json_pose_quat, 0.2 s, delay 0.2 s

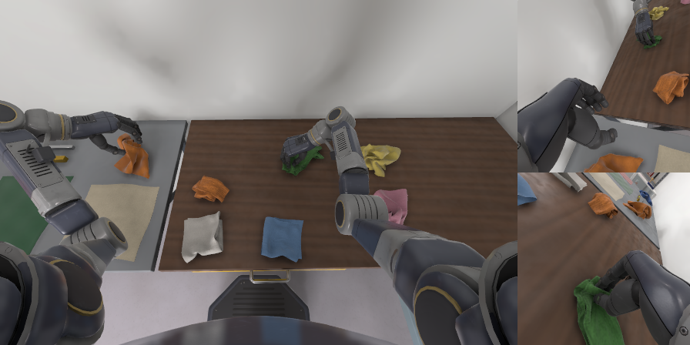R 554 -116 820, -1 10 -99, -7 99 10, 3, tips 15 32 124, 21 50 125, 5 51 127, -13 48 122, -28 49 109. L 495 372 1002, 15 -19 -97, -61 75 -25, 40, tips 15 -19 125, 21 -74 126, 4 -75 125, -12 -75 122, -28 -77 109. Base. Head 0 57. Camera 103 1 1471, 54 0 -84, 0 -100 0
{"right": {"position": [0.554, -0.116, 0.820], "rotation": [0.001, 0.037, -0.998, -0.051], "gripper": 0.003, "thumb": [0.015, 0.032, 0.124], "index": [0.021, 0.050, 0.125], "middle": [0.005, 0.051, 0.127], "ring": [-0.013, 0.048, 0.122], "little": [-0.028, 0.049, 0.109]}, "left": {"position": [0.495, 0.372, 1.002], "rotation": [0.039, -0.330, 0.936, -0.118], "gripper": 0.040, "thumb": [0.015, -0.019, 0.125], "index": [0.021, -0.074, 0.126], "middle": [0.004, -0.075, 0.125], "ring": [-0.012, -0.075, 0.122], "little": [-0.028, -0.077, 0.109]}, "base": [0.000, 0.000, 0.000], "head": [-0.001, 1.001]}

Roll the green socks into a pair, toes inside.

{"right": {"position": [0.553, -0.115, 0.816], "rotation": [0.002, 0.037, -0.999, -0.037], "gripper": 0.000, "thumb": [0.021, 0.074, 0.103], "index": [0.019, 0.026, 0.113], "middle": [0.005, 0.035, 0.118], "ring": [-0.013, 0.047, 0.121], "little": [-0.028, 0.050, 0.109]}, "left": {"gripper": 0.039, "ring": [-0.012, -0.076, 0.122], "little": [-0.028, -0.078, 0.109]}}
